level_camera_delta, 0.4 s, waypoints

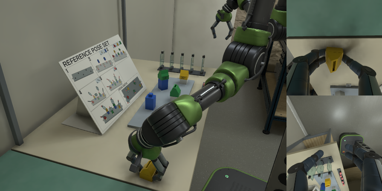R 465 369 1447, -2 99 -10, 87 -3 -48, 54, tips 0 -36 145, 12 35 146, -12 35 146. L 13 531 528, 9 98 19, -90 0 44, 34, tips 0 25 144, 12 -26 146, -12 -26 146. Base. Camera 550, 0 47 88, 100 0 0

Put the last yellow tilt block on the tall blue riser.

R500500500500500500501t500500500i500501500m500501500 L500485503496509500485t500484495i500514496m500515496 B500500500
